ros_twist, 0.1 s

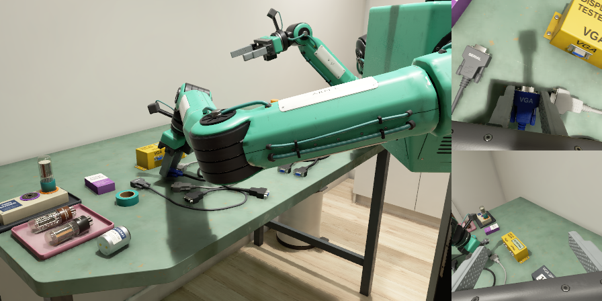R 444 -460 295, 90 33 -29, 34 -94 -1, 110. L 631 -155 27, 37 -15 -92, -40 -92 -1, 33. Camera 434 803 405, 4 -95 -32, -100 -5 0

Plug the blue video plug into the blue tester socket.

right_twist: {linear: {x: 0.000, y: 0.000, z: 0.000}, angular: {x: 0.00, y: 0.00, z: 0.00}}
right_gripper: {position: 0.110}
left_twist: {linear: {x: 0.002, y: -0.072, z: 0.048}, angular: {x: 0.00, y: 0.00, z: -0.45}}
left_gripper: {position: 0.000}
